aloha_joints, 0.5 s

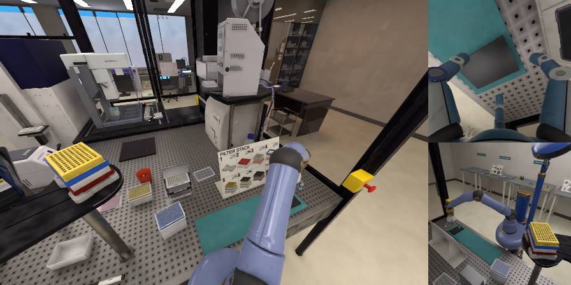R joints 47 52 -20 73 20 57 -10, 365 -489 64, 2 0 -100, 50 -87 1, 114, tips 0 -65 146, 57 33 147, -56 32 147. Torso joints 582. Base. Camera 22 117 765, 76 -31 -57, -38 -92 0
[0.824, 0.916, -0.340, 1.277, 0.342, 0.992, -0.174, 0.81, 0.000, -0.065, 0.146, 0.057, 0.033, 0.147, -0.056, 0.032, 0.147, 0.582, 0.000, 0.000, 0.000]

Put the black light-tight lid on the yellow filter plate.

[0.827, 0.927, -0.331, 1.323, 0.351, 0.935, -0.189, 0.81, 0.000, -0.065, 0.146, 0.057, 0.033, 0.147, -0.056, 0.033, 0.147, 0.582, 0.000, 0.000, 0.000]
